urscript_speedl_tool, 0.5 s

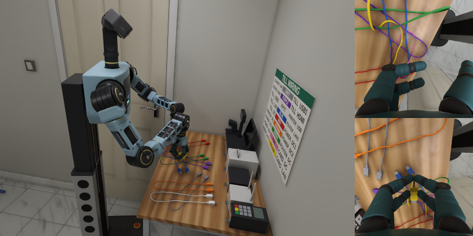R 49 690 1016, 0 100 0, -96 0 28, 0, tips 19 -7 130, 19 8 130, -19 14 130, -19 -14 130. L 2 704 1200, -12 99 -3, -97 -12 -22, 63, tips 19 92 115, 19 13 111, -19 13 111, -19 92 115. Base. Camera 798, 2 41 91, 100 -6 0

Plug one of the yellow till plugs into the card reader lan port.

speedl(in_tool([0.000, 0.000, 0.000, 0.00, 0.00, 0.00]), a=5) # right
rq_move(255) # right
set_thumb([0.000, 0.000, 0.000]) # right
set_index([0.000, 0.000, 0.000]) # right
set_middle([0.000, 0.000, 0.000]) # right
set_ring([0.000, 0.000, 0.000]) # right
speedl(in_tool([0.123, -0.123, -0.011, -0.15, 0.23, -1.39]), a=5) # left
rq_move(112) # left
set_thumb([0.000, 0.000, 0.000]) # left
set_index([0.000, 0.000, 0.000]) # left
set_middle([0.000, 0.000, 0.000]) # left
set_ring([0.000, 0.000, 0.000]) # left
set_base([0.000, 0.000, 0.000])
